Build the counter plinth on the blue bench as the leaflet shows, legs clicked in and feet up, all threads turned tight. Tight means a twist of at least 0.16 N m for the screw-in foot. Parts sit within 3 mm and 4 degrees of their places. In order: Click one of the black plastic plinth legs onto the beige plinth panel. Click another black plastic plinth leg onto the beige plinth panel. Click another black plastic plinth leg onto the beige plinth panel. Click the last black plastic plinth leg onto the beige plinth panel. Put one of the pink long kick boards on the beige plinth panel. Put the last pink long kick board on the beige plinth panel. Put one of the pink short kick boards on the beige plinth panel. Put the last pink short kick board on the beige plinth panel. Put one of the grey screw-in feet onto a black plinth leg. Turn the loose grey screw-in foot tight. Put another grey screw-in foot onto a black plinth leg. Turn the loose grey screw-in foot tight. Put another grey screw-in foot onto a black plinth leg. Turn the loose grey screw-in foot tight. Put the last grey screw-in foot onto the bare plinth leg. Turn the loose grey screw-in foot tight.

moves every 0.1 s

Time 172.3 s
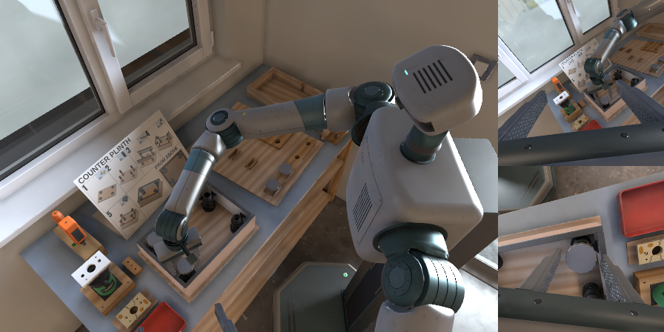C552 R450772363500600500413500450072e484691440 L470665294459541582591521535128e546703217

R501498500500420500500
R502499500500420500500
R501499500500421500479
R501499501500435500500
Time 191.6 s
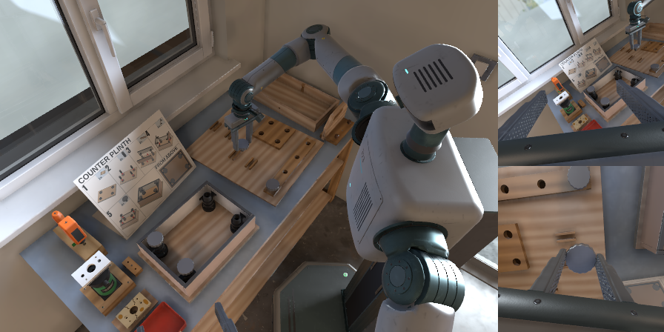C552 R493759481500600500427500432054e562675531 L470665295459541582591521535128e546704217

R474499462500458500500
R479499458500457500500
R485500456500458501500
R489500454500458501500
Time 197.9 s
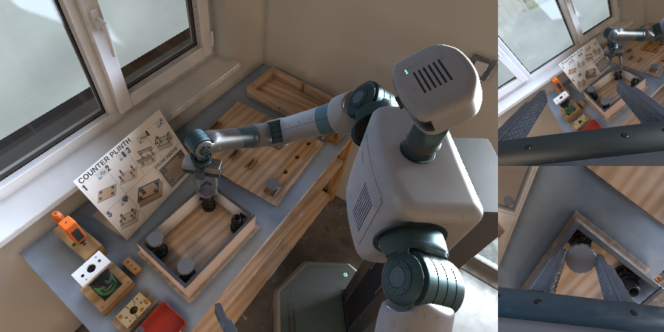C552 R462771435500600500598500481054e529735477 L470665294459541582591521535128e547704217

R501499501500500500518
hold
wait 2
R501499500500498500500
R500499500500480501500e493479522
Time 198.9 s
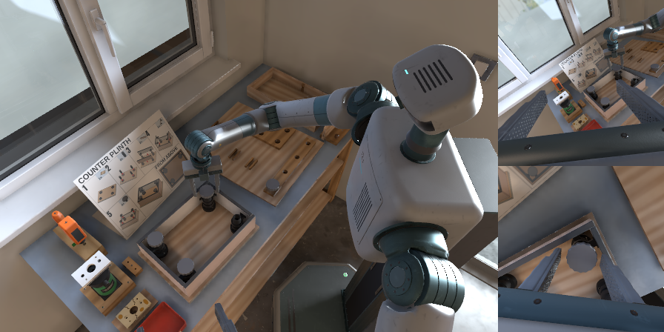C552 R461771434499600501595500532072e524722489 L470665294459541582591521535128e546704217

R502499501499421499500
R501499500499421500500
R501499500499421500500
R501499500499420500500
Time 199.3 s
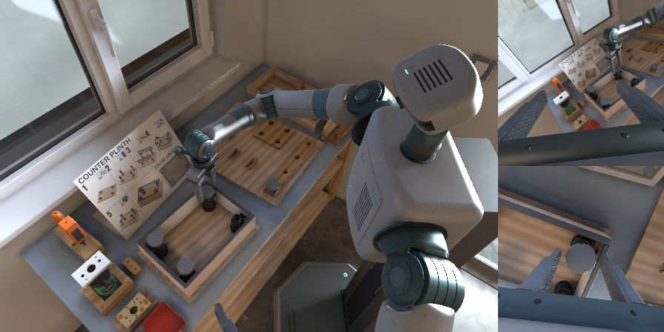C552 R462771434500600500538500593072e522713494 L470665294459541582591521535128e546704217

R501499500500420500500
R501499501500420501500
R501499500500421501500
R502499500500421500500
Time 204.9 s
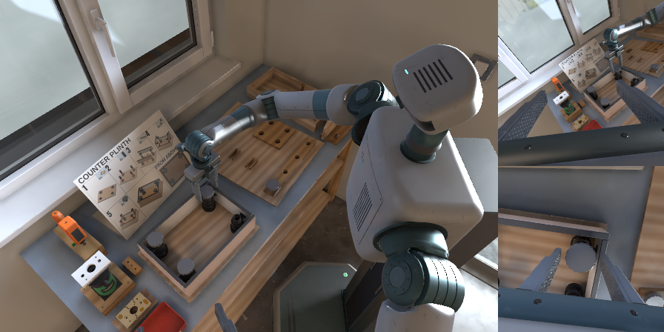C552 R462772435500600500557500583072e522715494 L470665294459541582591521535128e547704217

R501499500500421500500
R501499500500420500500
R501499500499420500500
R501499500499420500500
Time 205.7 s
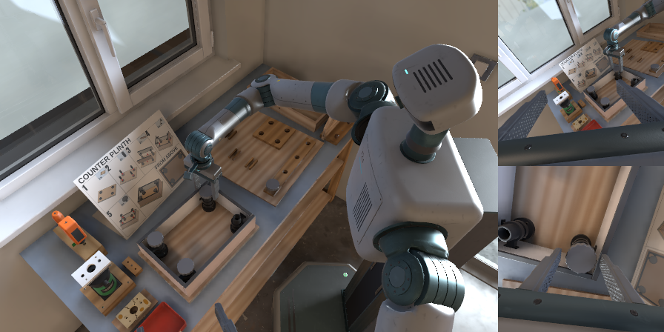C552 R462772434500600500410500545072e518702499 L470665294459541582591521535128e547704217

R502499500500420500500
R502499501500420500500
R502499501500420500500
R502499501500420500500
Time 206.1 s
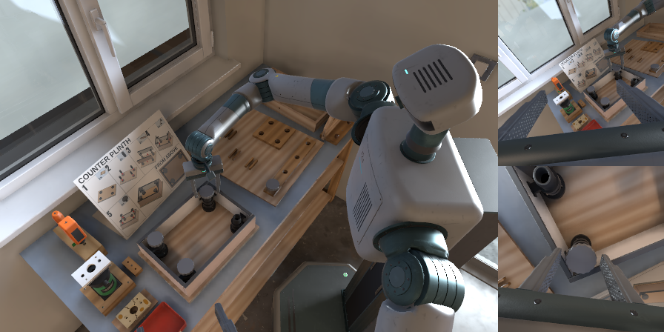C552 R462772434500600500408500461072e516697500 L470665294459541582591521535128e547704217

R501499501500421500500
R501499501500421500479
R501499501500438500500
R501499501500461500500
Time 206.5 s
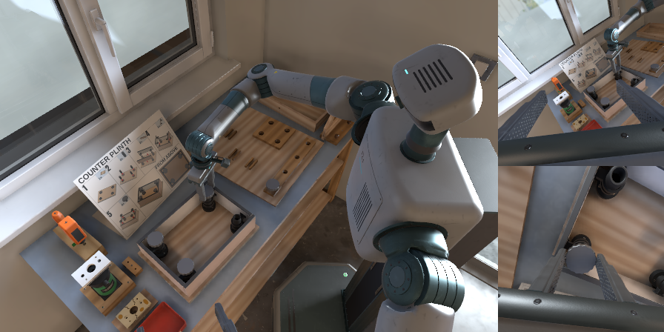C552 R462772434500600500466500406055e515693501 L470665294459541582591521535128e547704217

R501499501500482500500
hold
R501499500500515500495
R501499500500540500500
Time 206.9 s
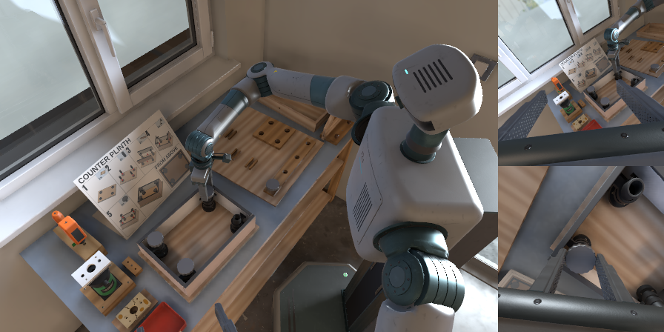C552 R462772434500600500479500402055e515692501 L470665294459541582591521535128e547704217

R501500500500562500500
R500500500500573500500
R500500500500577500500
R500500500500579500500
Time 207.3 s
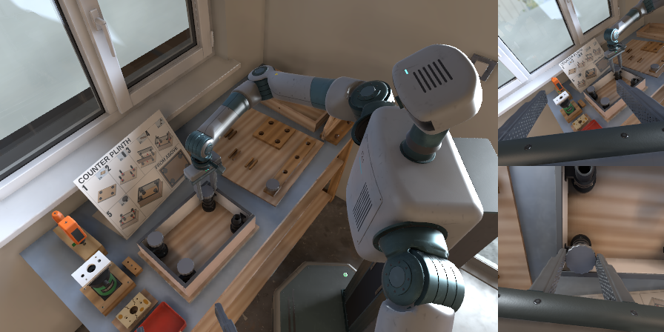C552 R462772434500600500421500439055e516696500 L470665294459541582591521535128e547704217

R501500501500580500500
R501500501499580500500
R501500501499580500500
R501500501499580500500
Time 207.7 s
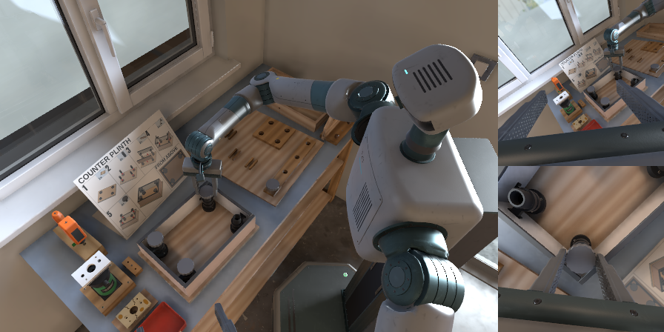C552 R462772434499600500402500520055e518701499 L470665294459541582591521535128e547703217

R501500501500580500500
R501500501500580500500
R502500501499579499500
R502500501499579500500
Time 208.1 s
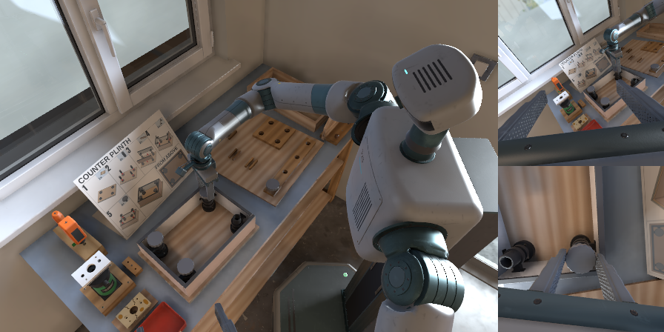C552 R461772434499600500451500587055e519707497 L470665294459541582591521535128e547704217

R502500501499580500500
R502500501499580500500
R502500501499580500500
R503500501499580500500
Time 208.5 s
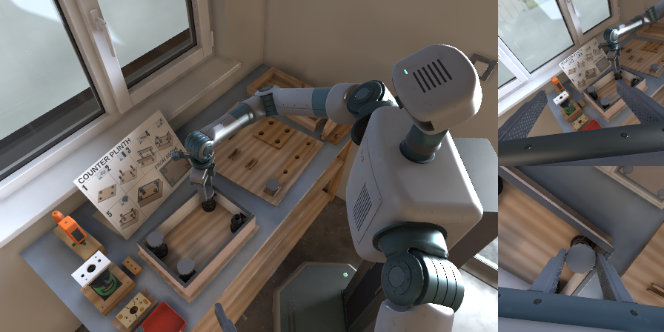C552 R461772435499600500523500597055e522713495 L470665294459541582591521535128e547704217

R503500500499580500500
R503500500499580500500
R503500500499579500500
R503500500499578500500
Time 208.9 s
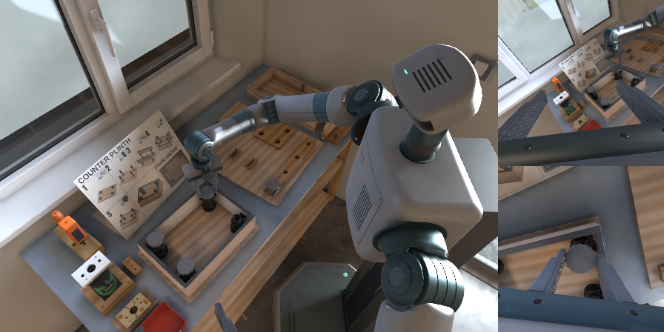C552 R462772435500600501593500536055e524720491 L470665294459541582591521535128e547704217

R502500499499562500500
R502500499499540500500
hold
hold
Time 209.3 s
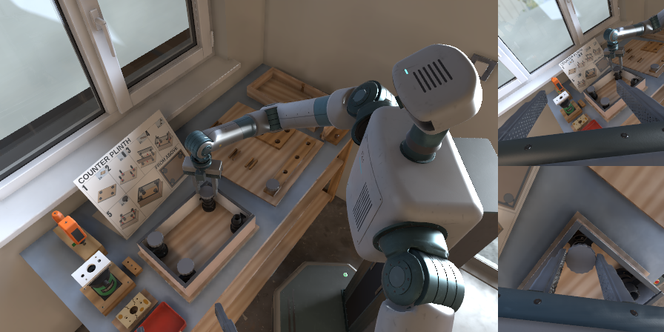C552 R462772435500600500598500483055e526725487 L470665294459541582591521535128e547703217

hold
hold
R501500500499499501517
hold
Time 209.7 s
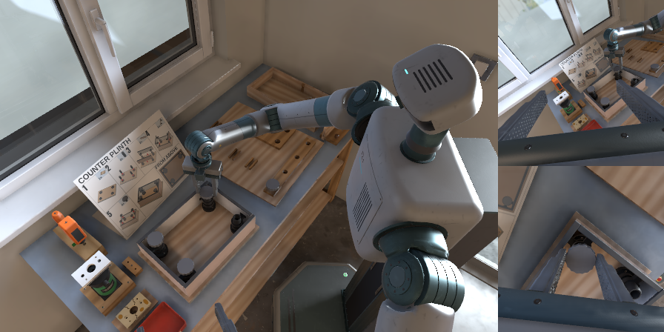C552 R462772435500600500598500481067e526725487 L470665294459541582591521535128e547704217

R501499500
hold
R501499500500499500500
R501499501500483500500
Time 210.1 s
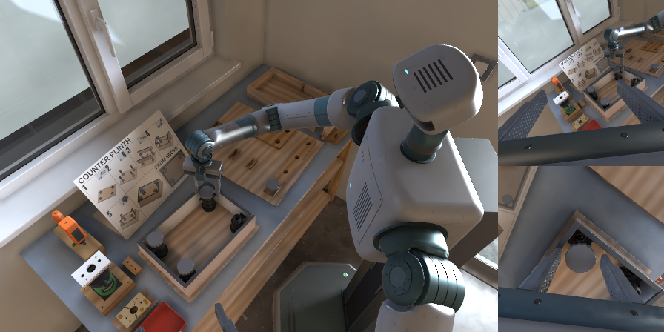C552 R462772435500600500598500482072e526725487 L470665294459541582591521535128e547704217

R501499501500460500500
R500499501500439500500
R500499500500427500500
R501499500500423500500
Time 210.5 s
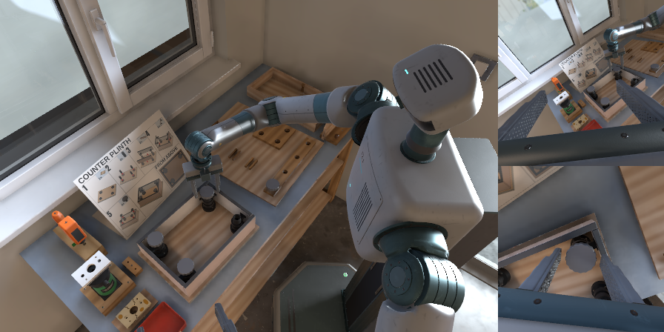C552 R462772435500600500591500542072e524720490 L470665294459541582591521535128e547704217

R501499500500422501500
R501499500500421501500
R501499500500421500500
R501499500500421500500
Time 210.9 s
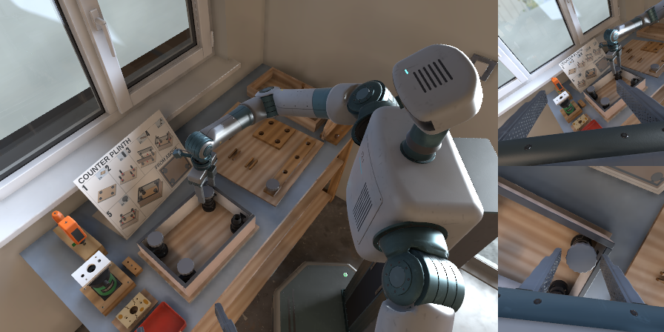C552 R462772434500600500528500596072e522713495 L470665294459541582591521535128e547704217

R501499501500421500500
R501499501499421500500
R501499500499421500500
R501499500500421500500
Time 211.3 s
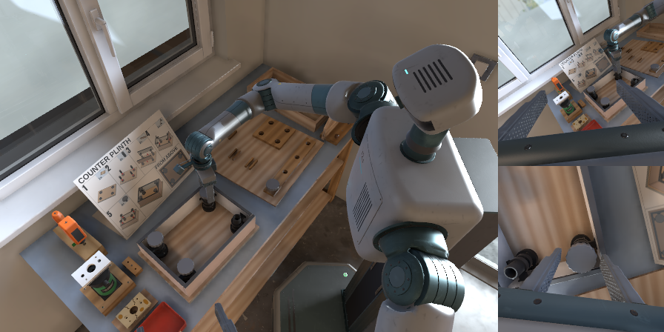C552 R462772434500600500447500585072e519707497 L470665294459541582591521535128e547704217

R501499500500421500500
R501499500500421500500
R502499500500421500500
R502499501500421500500
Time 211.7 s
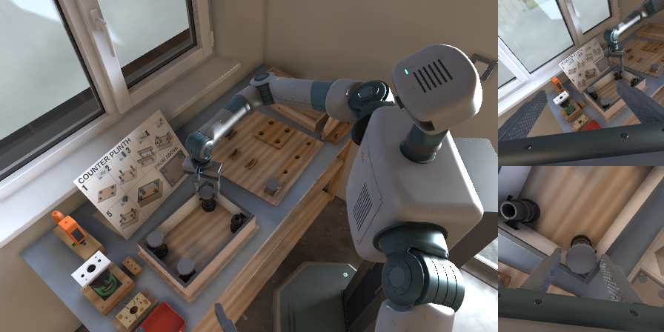C552 R462772434500600500401500516072e517701499 L470665294459541582591521535128e547704217

R502499501500421500500
R502499501500421500500
R502499501500421500500
R502499501500421500500
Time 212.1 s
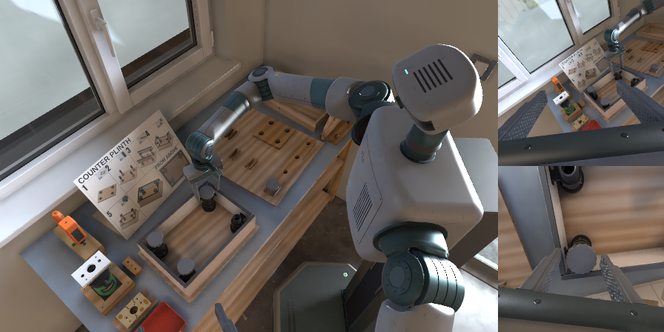C552 R462772434500600500423500436072e516696500 L470665294459541582591521535128e547704217

R501499501500421500500
R501499501500421500500
R501499501500422500500
R501500501500438500500
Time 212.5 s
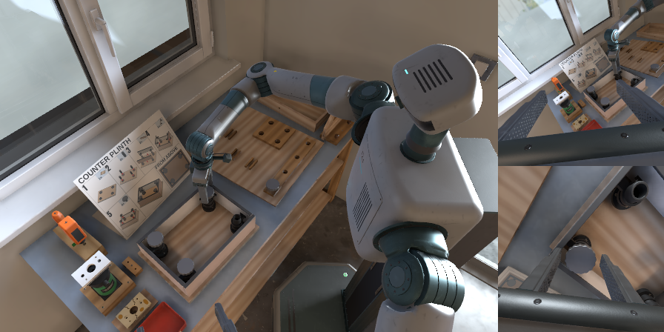C552 R462772434500600500486500401072e514692501 L470665294459541582591521535128e547704217

R501499501500461500500
hold
R501499501
hold
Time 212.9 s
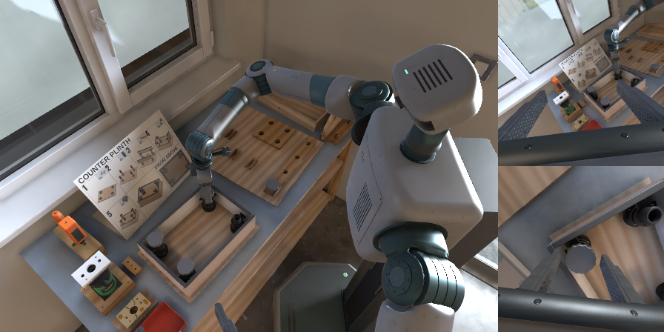C552 R462772435500600500520500402072e514690501 L470665294459541582591521535128e547704217

hold
R501499500500500500479
hold
hold
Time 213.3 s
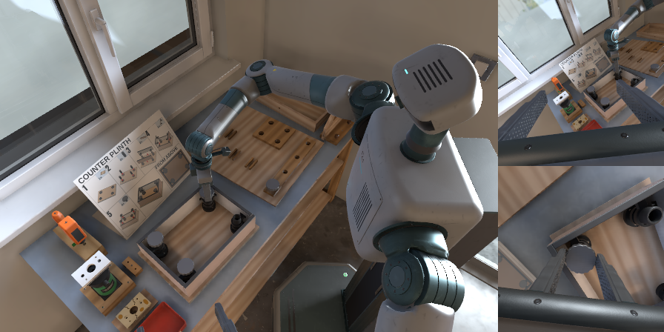C552 R462772435500600500521500402055e514690501 L470665294459541582591521535128e547704217

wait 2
R501499500500516500495
R501500500500539500500
R501500500500559500500
R501500500500571500500
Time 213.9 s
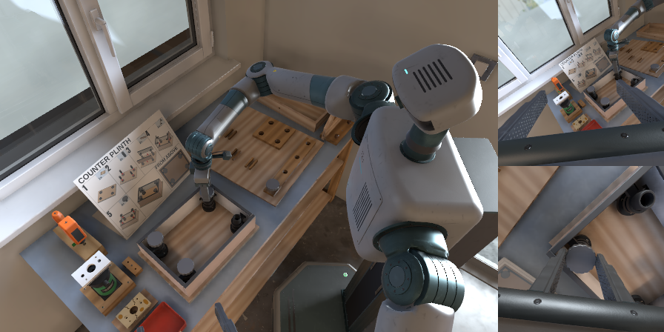C552 R462772434500600500490500400055e514692501 L470665294459541582591521535128e547704217

R501500500500575500500
R501500500500576500500
R501500500500576500500
R501500500500576500500
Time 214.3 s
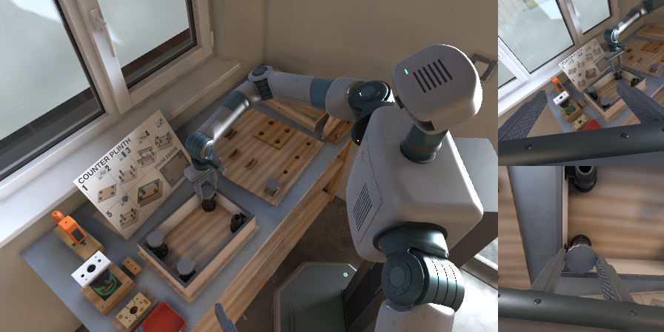C552 R462773434500600500422500438055e516696500 L470665294459541582591521535128e547704217

R501500500499577500500
R501500501499577500500
R501500501499577500500
R501500501499577500500
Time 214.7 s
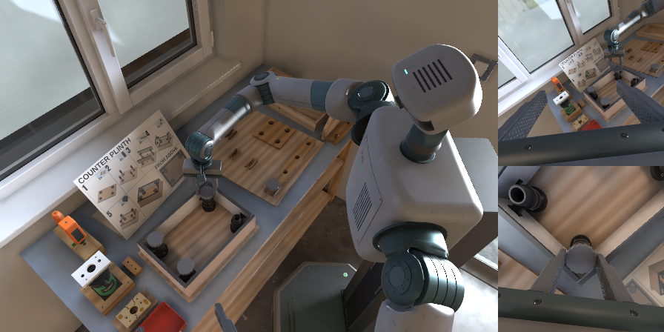C552 R462773434500600500401500515055e518701499 L470665294459541582591521535128e547704217

R501500501500577500500
R501500501500577500500
R501500501499577500500
R501500501499577500500
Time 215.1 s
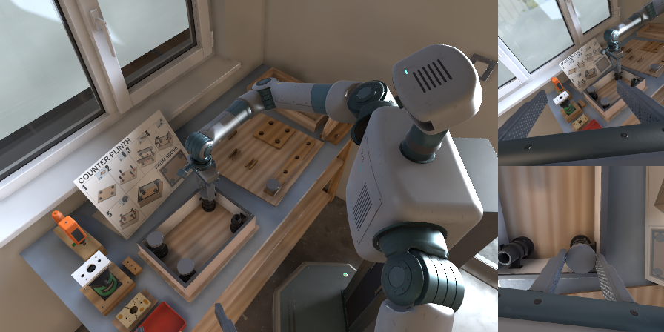C552 R461773434499600500445500583055e519707497 L470665294459541582591521535128e547704217

R502500501499577500500
R502500501499576500500
R502500501499576500500
R502500501499577500500
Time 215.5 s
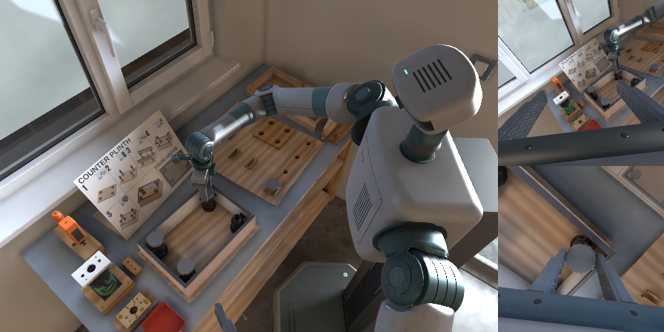C552 R461773435499600500523500597055e522712495 L470665294459541582591521535128e547704217

R502500501499577500500
R502500500499577500500
R502500500499571500500e504512493
R502500500499564500500
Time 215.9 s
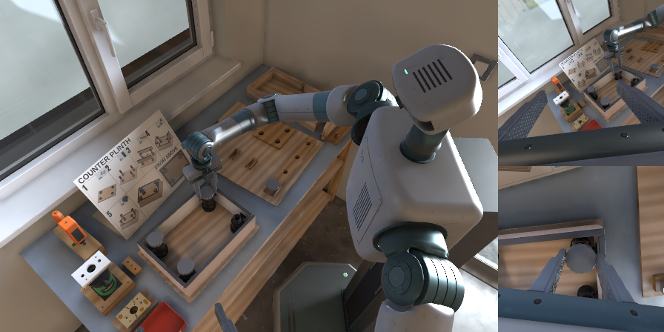C552 R462773435500600501587500550055e524719491 L470665294459541582591521535128e547704217

R502500500499557500500e502506496
R502500500499553500500
R502500500499541500500
hold
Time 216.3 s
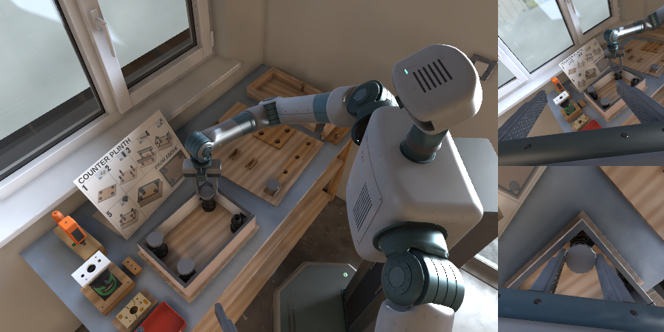C552 R462773435500600500600500494055e525721490 L470665294459541582591521535128e547703217

hold
hold
hold
R501499500500502500500
hold
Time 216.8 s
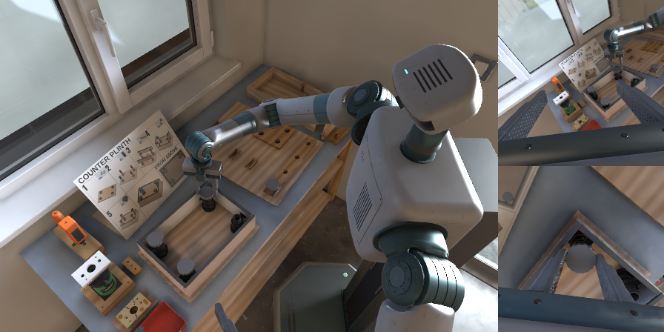C552 R462773435500600500599500485055e525722490 L470665294459541582591521535128e547704217

hold
R501499500500501500523
hold
hold
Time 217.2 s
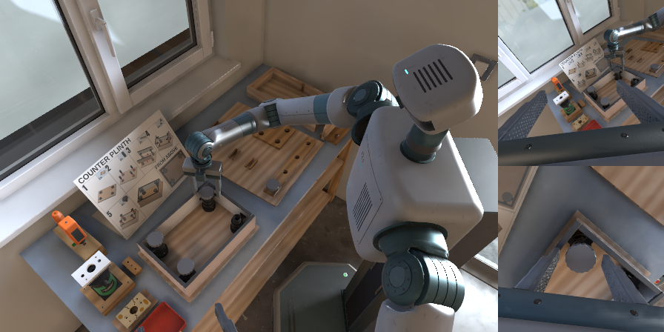C552 R462773435500600500599500484078e525722490 L470665294459541582591521535128e547704217

R501499501
hold
R501493501
R502484501500498501500e494490505
R510474504500489501500e494476518
R522470508500478501500e498462532
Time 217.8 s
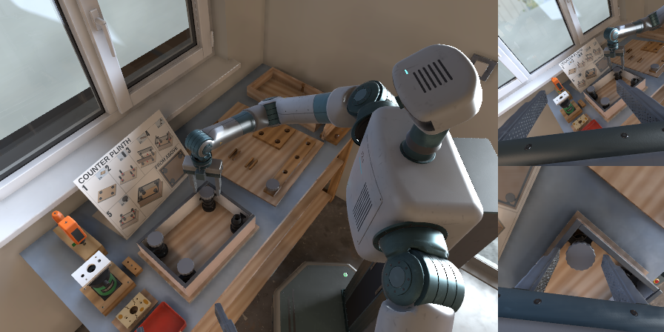C552 R462770435499600500599501486078e524720491 L470665294459541582591521535128e546704217

R533475512500467500500e506461538
R539484514500460499500e514468536
R542493514499456499500
R542497514500454499500
